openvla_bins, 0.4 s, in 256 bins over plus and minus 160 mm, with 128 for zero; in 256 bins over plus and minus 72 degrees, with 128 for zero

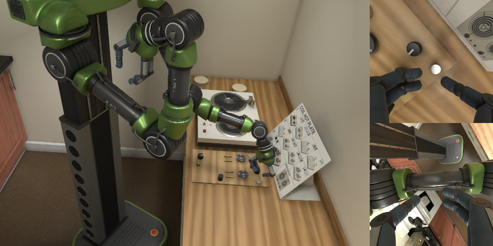R -157 -143 899, -46 53 72, 72 69 -5, 40, tips 0 -29 145, 12 28 146, -12 28 146. L 358 240 1563, -9 77 64, 64 53 -56, 29, tips 0 24 130, 12 -23 131, -12 -23 131. Base. Camera 2049, 6 -78 -62

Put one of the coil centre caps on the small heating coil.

128 128 128 128 128 128 81 128 128 128 128 128 128 128 128 128 128 134 131 128 128 128 60 128 128 128 128 128 128 128 128 128 128 128 128
